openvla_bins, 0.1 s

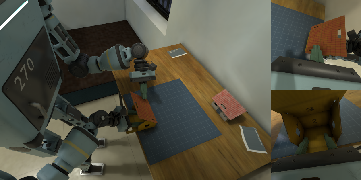R 15 142 706, 81 9 58, 32 75 -57, 54. L 41 30 661, 10 98 15, -95 14 -28, 0. Base. Camera 1416, 1 -61 -79

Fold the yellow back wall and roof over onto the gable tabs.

128 128 128 128 128 128 124 127 129 128 128 128 128 0 128 128 128
